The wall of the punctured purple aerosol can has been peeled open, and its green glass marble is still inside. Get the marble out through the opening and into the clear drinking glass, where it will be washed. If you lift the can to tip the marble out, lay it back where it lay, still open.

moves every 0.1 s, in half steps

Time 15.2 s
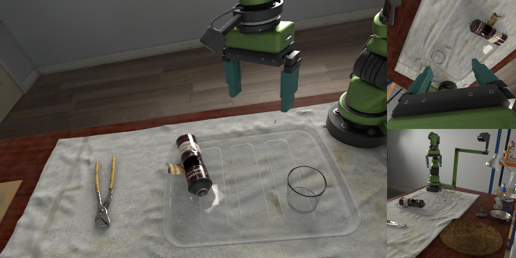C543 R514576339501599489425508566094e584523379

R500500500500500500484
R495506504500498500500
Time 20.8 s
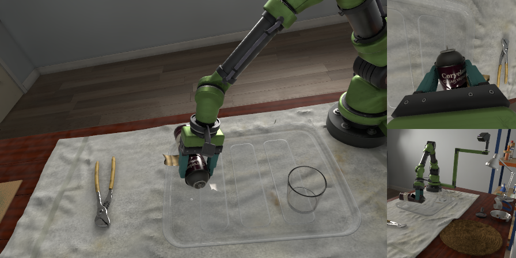C543 R474632345470593479408466480064e555535372

R504446499517514474500
R507460496519518472500
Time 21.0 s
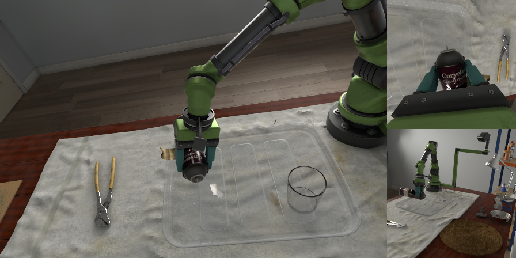C543 R475626345479597486404476483064e555536369

R511466495516520470500
R515472494516520470500
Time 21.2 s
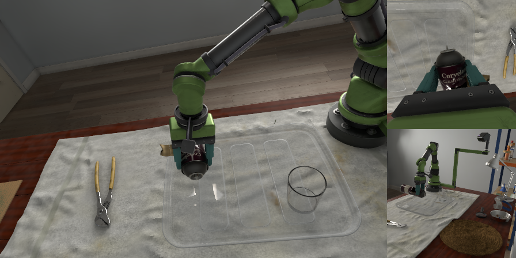C543 R476623344486599492402485487064e553538365

R519474492514518469500
R522476489511520468500
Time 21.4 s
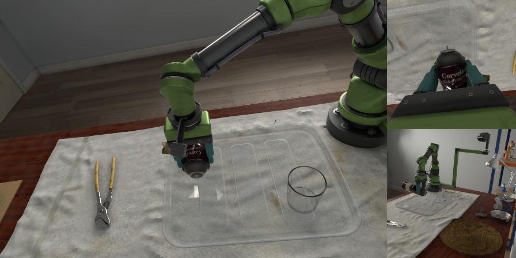C543 R478619344500600500400500496064e550541362

R526476488509522468500
R530478487506522469500
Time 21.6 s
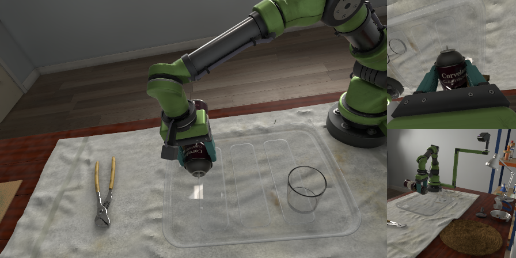C543 R480616342512599503401512504064e547545360

R530478487501522468500
R532480487499522467500
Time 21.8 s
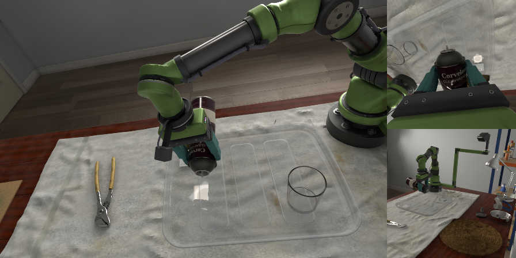C543 R484614341524597502404523513064e544548360

R533480486497522468500
R537482483495522468500
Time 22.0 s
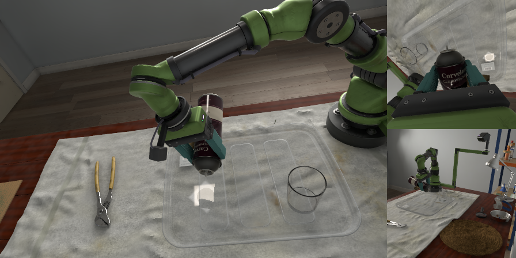C543 R487612339535593499409535520064e542550360

R537484483495522468500
R539488482495522468500
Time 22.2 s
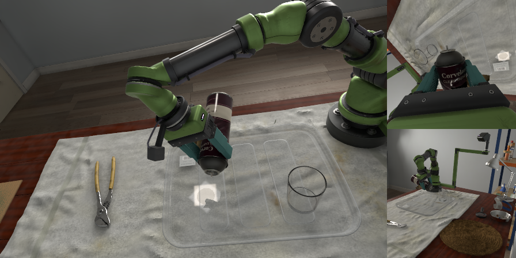C543 R491610337546589493415546527064e540552361

R539488482493522469500
R541490482491522469500
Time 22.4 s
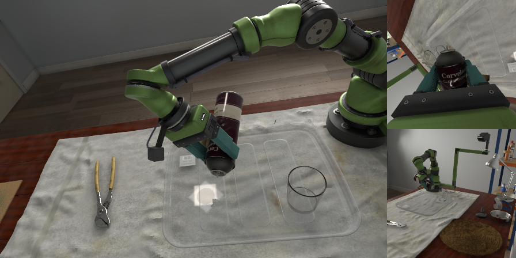C543 R495609335555582487424556532064e539553361

R541492482491522469500
R541492482491522469500
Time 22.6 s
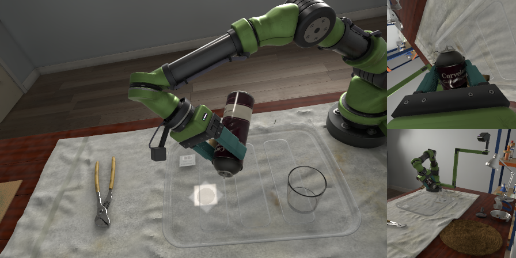C543 R500608333563575479434566536064e539552363

R539494484489522470500
R539496482488522472500
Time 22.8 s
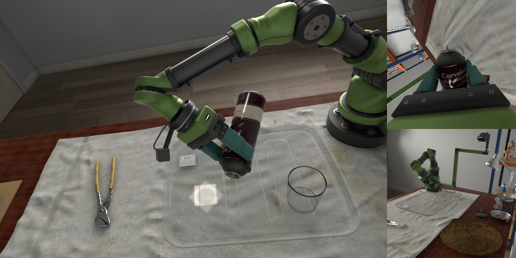C543 R503607332568569473442572538064e539552364

R539498482488522472500
R539498482486522473500
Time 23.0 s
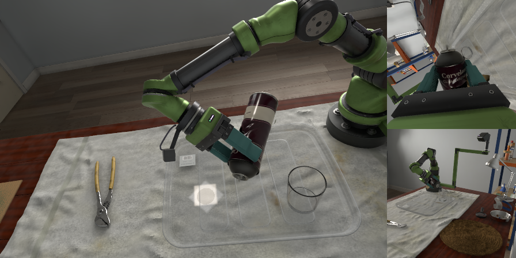C543 R509607330572557461457581539064e540550364

R537496483483522472500
R535496484482522474500
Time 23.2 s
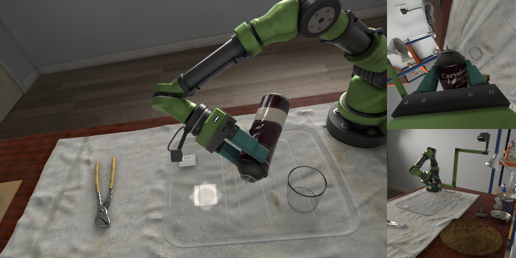C543 R513607328574547452469588537064e541549364

R533498486482522474500
R533498486481520476500
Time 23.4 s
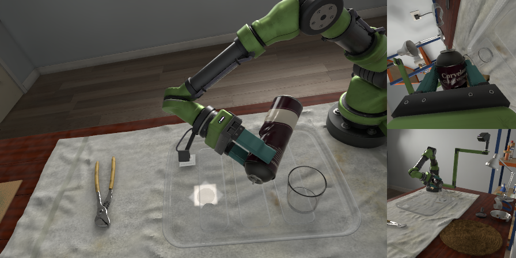C543 R515607326574539444478591534064e542548365

R532498487479520477500
R530498487477520478500
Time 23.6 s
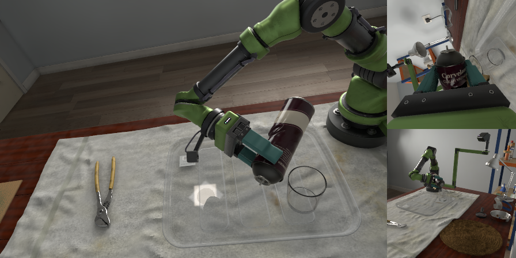C543 R520606324571524434491596526064e542547365

R528498490475520478500
R524498491475520480500e492500523
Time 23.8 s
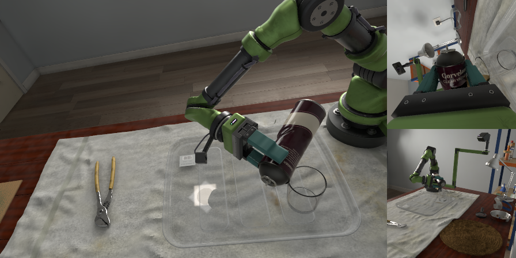C543 R523606323567512427501599517064e542547366

R522498491475520480500e488504529
R519498492474520481500
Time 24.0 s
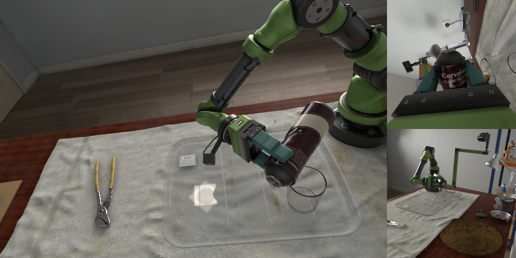C543 R526606322561499421510599507064e541547369

R517498493474518481500
R515498496474518481500
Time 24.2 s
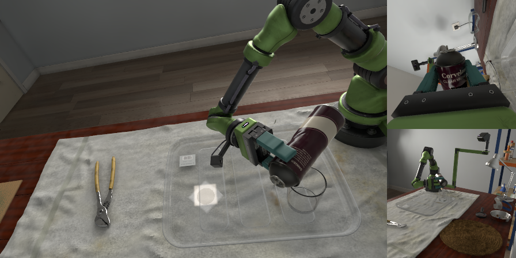C543 R527606321555487418517598496064e539549371

R512500497476516482500e478518531
R508500498482512489500
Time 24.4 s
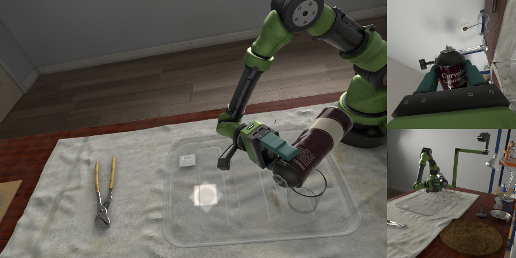C543 R529606321548475416523596485064e537551374

R504500499488508493500
hold
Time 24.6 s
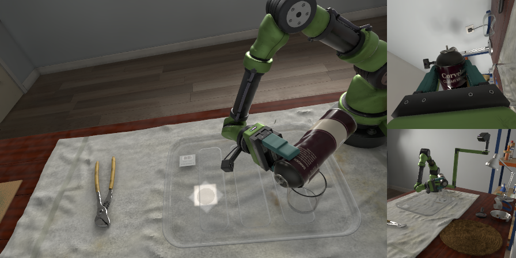C543 R529606321545470416525595479064e535552376

hold
hold
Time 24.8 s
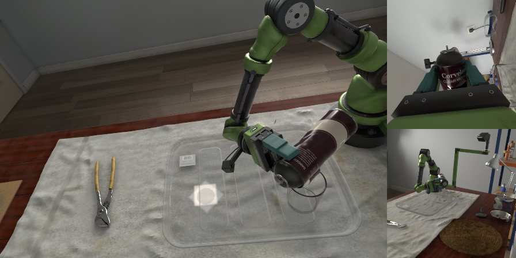C543 R529606321544469416525594479064e535552376

R502504501497500503500
R506510505492500509500
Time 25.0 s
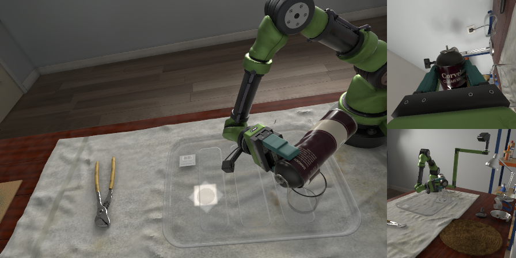C543 R530606321545469416524594478064e535553377

R508512506487500514500
R508512506485500519500
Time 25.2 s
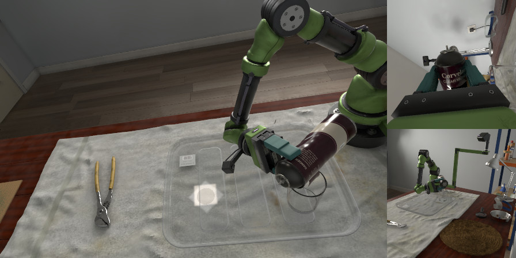C543 R530607321546468417521594475064e533555378

R509508508485500521500
R509504508485500521500
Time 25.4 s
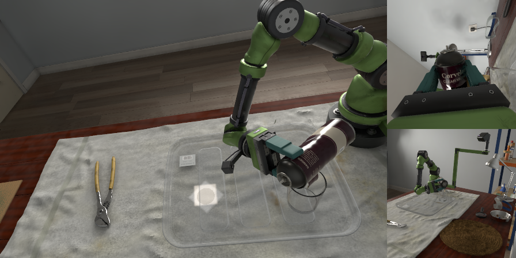C543 R531608322548466419514594469064e532556380

R510500507485500519500
R510498507484500517500
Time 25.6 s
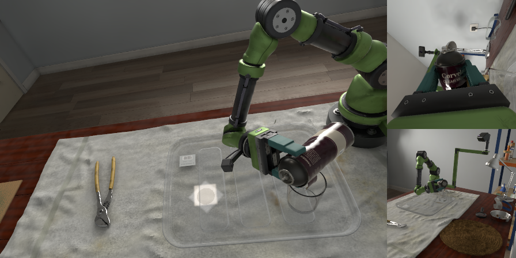C543 R532609323551465421504592462064e531557382

R508498506487500514500
R503498503492500509500
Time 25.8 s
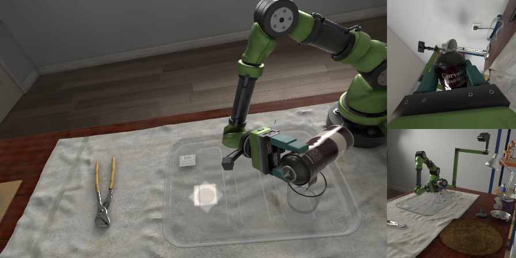C543 R533608324554465423499590457064e531558384

hold
R500498500
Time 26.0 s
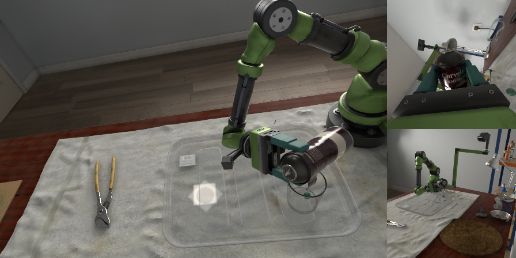C543 R533608324554464424498590456064e530558384

hold
hold
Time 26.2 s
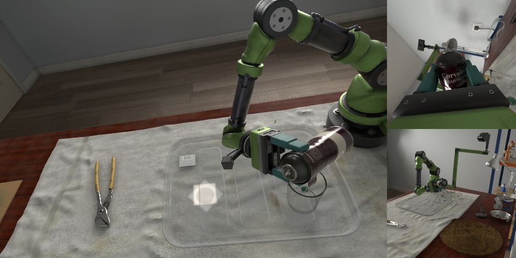C543 R533608324554464424498590456064e530558384

hold
hold
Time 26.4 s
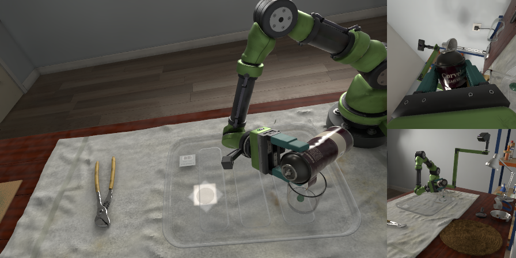C543 R533608324554464424498590456064e530558384

hold
hold
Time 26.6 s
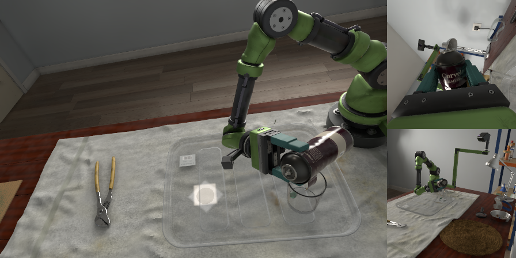C543 R533608324554464424498590456064e530558384

hold
hold
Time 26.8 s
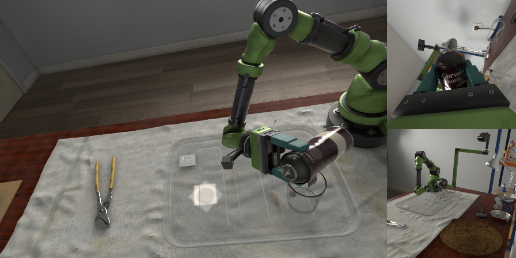C543 R533608324554464424498590456064e530558384

hold
hold
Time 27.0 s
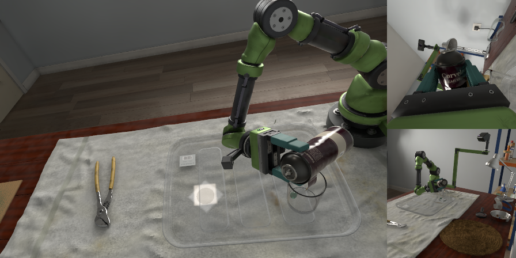C543 R533608324554464424498590456064e530558384

hold
hold
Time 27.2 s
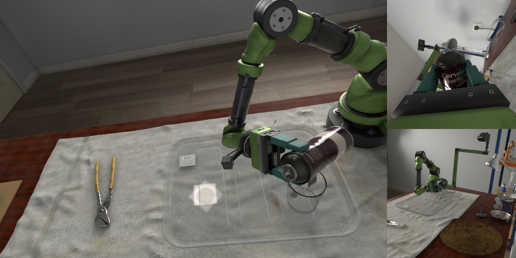C543 R533608324554464424498590456064e530558384

hold
hold
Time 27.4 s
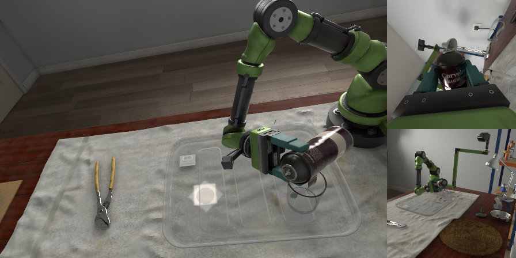C543 R533608324554464424498590456064e530558384

hold
hold
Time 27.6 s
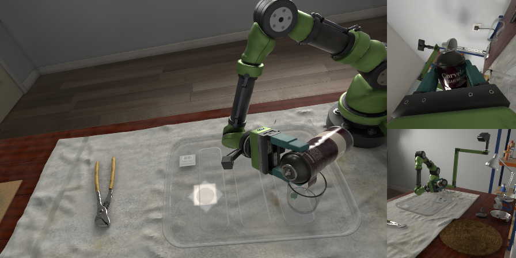C543 R533608324554464424498590456064e530558384

hold
hold
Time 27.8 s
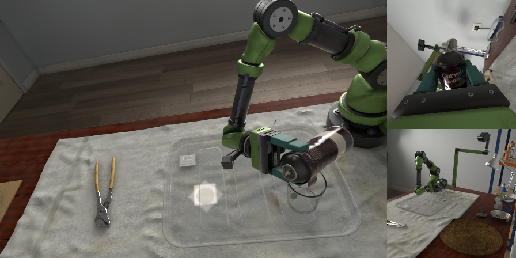C543 R533608324554464424498590456064e530558384

hold
hold
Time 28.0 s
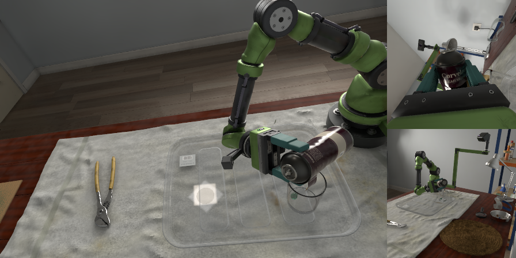C543 R533608324554464424498590456064e530558384

hold
hold
R498488499505500496500
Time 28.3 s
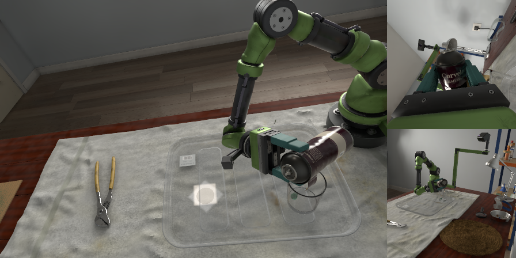C543 R533608324554464424498590456064e530558384

R494478495510500491500
R490474495518498491500
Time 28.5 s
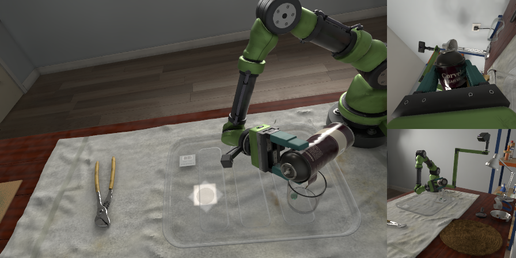C543 R533606324553466423501592460064e532555383

R486476496523494493500
R485486498528490504500
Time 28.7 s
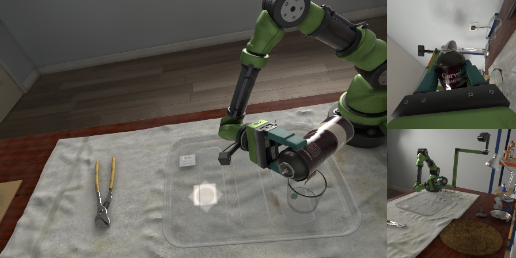C543 R532604323553470421503594466064e535551381

R484496503529488514500
R479502506528488519500
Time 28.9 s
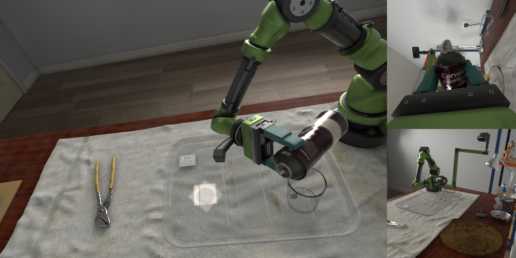C543 R530603323558480421501597476064e539548379

R475502507527486521500
R473502508527486521500
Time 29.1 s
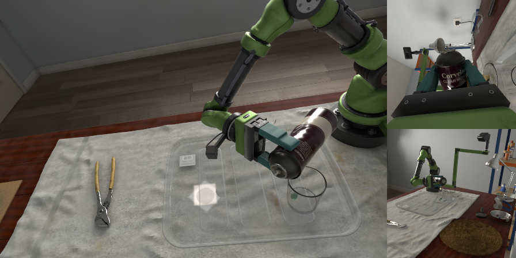C543 R528603324562493422495599487064e540546377

R469502509526486524500
R466504512526486524500
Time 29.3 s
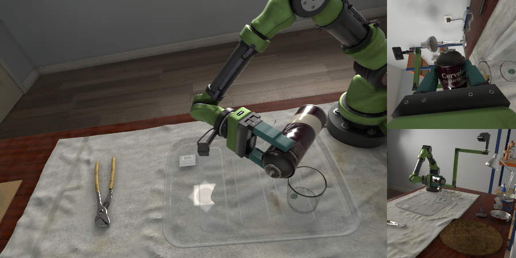C543 R524603325568510427484599499064e542545376

R462504513524486524500
R460502514524484524500
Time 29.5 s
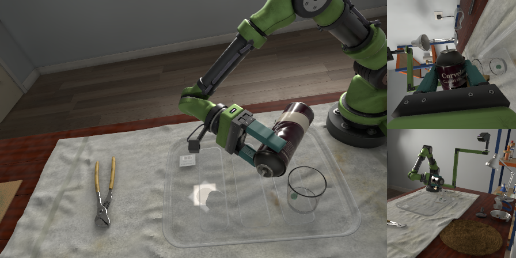C543 R520604326570520431477597505064e542545375

R458502514522484525500
R457504517520484527500
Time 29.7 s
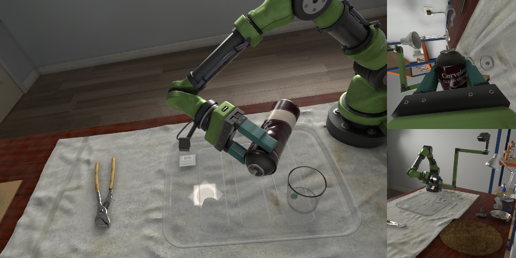C543 R515604328571535440465593513064e541546374

R457504517519484528500
R455504517519484528500
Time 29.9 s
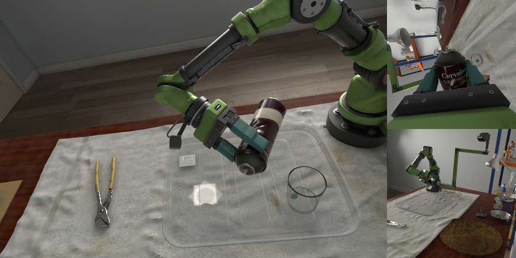C543 R511604330571545445457589516064e540547373

R455504517517484528500
R455506517515484529500
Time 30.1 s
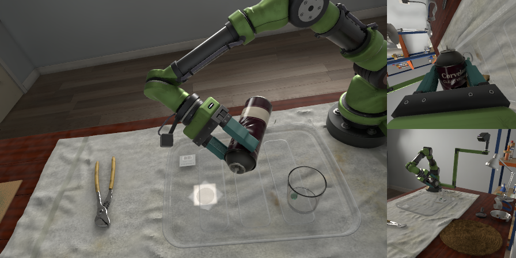C543 R505605332568558455444581519064e539549372

R453508518513482532500
R454510520511482532500
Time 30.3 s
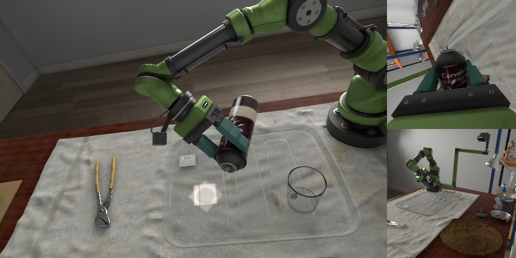C543 R500606334563568463434572519064e538550372

R456512519510484533500
R458514519508484533500
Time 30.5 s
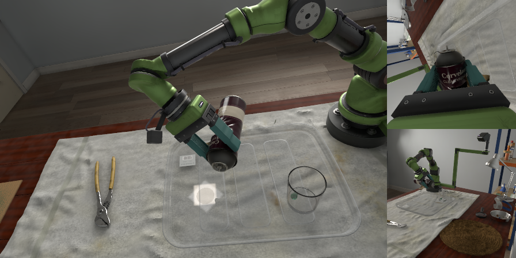C543 R496607336558575468426565518064e537551371

R457516517505482532500
R459518516505482532500
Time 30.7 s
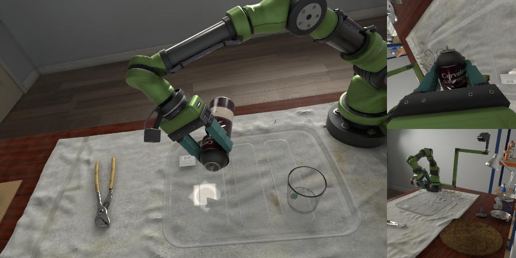C543 R490609338548584475416553513064e538551370

R461522516506482534500
R463524515504484534500
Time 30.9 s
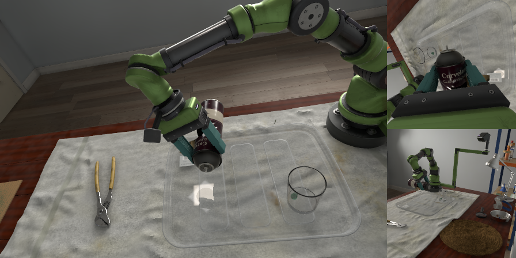C543 R486611340539590479409541507064e539550369

R467526516501484533500
R471528515501482533500
